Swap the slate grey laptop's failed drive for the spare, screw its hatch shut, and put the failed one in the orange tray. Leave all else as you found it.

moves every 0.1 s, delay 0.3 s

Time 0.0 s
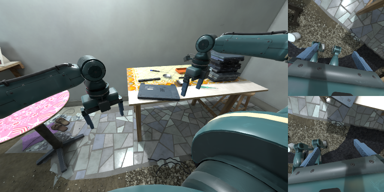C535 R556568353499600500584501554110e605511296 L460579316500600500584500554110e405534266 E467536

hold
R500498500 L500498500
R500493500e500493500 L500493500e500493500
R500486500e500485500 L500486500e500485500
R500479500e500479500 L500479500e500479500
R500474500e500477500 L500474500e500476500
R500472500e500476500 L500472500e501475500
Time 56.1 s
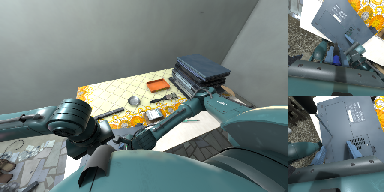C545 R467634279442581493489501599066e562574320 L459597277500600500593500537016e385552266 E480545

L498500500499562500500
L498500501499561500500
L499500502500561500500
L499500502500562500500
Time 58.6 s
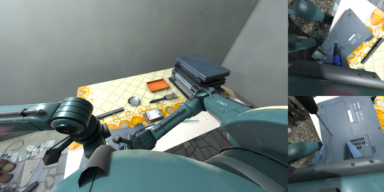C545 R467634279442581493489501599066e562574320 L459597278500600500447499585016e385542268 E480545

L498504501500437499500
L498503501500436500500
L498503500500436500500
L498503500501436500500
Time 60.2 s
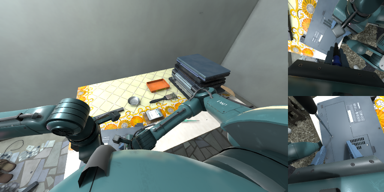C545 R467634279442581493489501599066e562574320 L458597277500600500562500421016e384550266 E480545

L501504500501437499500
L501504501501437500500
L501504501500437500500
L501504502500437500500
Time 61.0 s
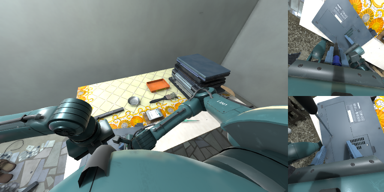C545 R467634279442581493489501599066e562574320 L459597277500600500564500577016e386555266 E480545

L499499499500527500500e498483502
L499499499500549500500e495476502
L499500499500559500500
L498500499500561500500
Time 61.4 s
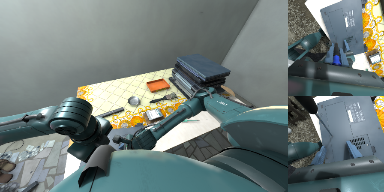C545 R467634279442581493489501599066e562574320 L459597277500600500552500585016e386554266 E480545

L498500499500562500500
L498500500500562501500
L498500500499561501500e500492501
L498500501499561501500
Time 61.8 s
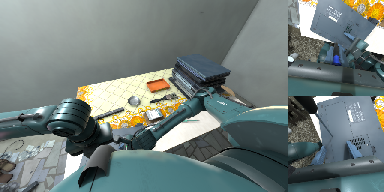C545 R467634279442581493489501599066e562574320 L459597277500600501599500515016e385549266 E480545

L498500501500562500500
L499500501500561500500
L499500502500561500500
L499500502500562500500
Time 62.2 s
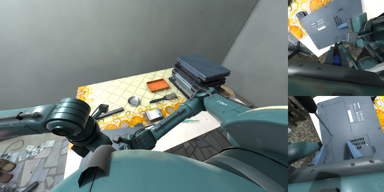C545 R467634279442581493489501599066e562574320 L458597277500600500574500433016e384547266 E480545

L499500502500561500500e500492500
L500500502500562501500
L500500502500562501500
L501500501500562500500
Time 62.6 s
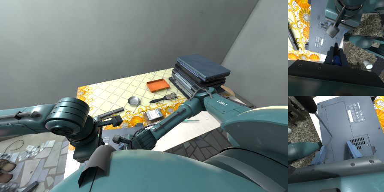C545 R467634279442581493489501599066e562574320 L458597278500600500496500400016e383545266 E480545

L501500501499561500500
L501500501499561500500
L502500501500562500500
L502500501500562500500
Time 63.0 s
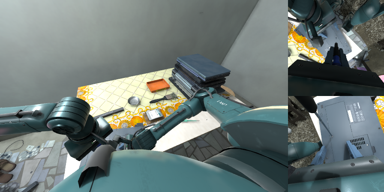C545 R467634279442581493489501599066e562574320 L458597278500600500427500431016e384544266 E480545

L502500500500562500500e501493502
L501500500500561500500
L501500499500561500500
L501500499500558500500
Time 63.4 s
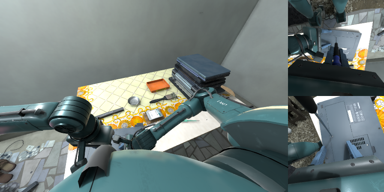C545 R467634279442581493489501599066e562574320 L459597279500600500401500513016e384543267 E480545

L501502499500538500500
L500504500
hold
L500504500500500500500
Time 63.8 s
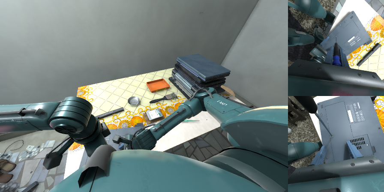C545 R467634279442581493489501599066e562574320 L459597278500600500443500582016e385541267 E480545

hold
hold
L499504501500475500500
L498504501500450500500
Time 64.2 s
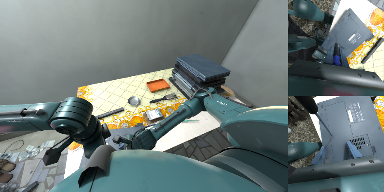C545 R467634279442581493489501599066e562574320 L459598278500600500447499585016e385541268 E480545

L498504501500438499500
L497503501500437499500
L498504500500436500500e497504498
L498504500500435500500e500503499
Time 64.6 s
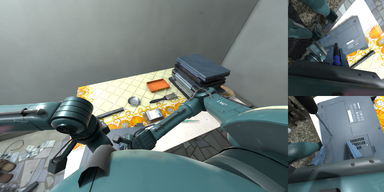C545 R467634279442581493489501599066e562574320 L459597279500600500411500545016e385542267 E480545

L498504499500437500500
L498503499501437500500
L498504499501436500500
L498504499500436500500
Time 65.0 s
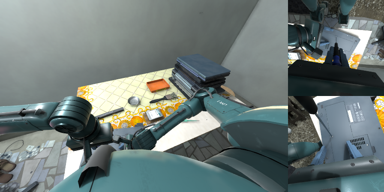C545 R467634279442581493489501599066e562574320 L458597279500600500409500458016e384543267 E480545

L499504499500437499500
L499504498500438500500
L500504498500438500500
L500504498500437500500e499505499
